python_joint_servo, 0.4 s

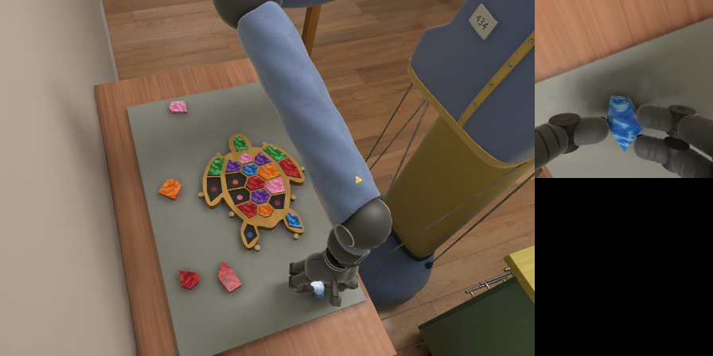R joints 92 -3 -114 100 -67 -3 -139, 594 208 896, 3 -2 -100, 88 -48 3, 23, tips 0 -25 159, 15 20 160, -15 20 160. Torso joints 821. Camera 886 384 1813, -28 -46 -84, -91 42 8
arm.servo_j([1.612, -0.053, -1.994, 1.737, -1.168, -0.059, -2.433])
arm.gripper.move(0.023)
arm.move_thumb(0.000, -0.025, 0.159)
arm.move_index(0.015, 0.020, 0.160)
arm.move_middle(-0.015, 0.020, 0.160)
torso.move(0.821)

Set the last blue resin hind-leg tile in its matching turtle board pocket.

arm.servo_j([1.604, 0.017, -1.925, 1.760, -1.248, -0.051, -1.979])
arm.gripper.move(0.008)
arm.move_thumb(0.000, -0.021, 0.157)
arm.move_index(0.015, 0.017, 0.158)
arm.move_middle(-0.015, 0.017, 0.158)
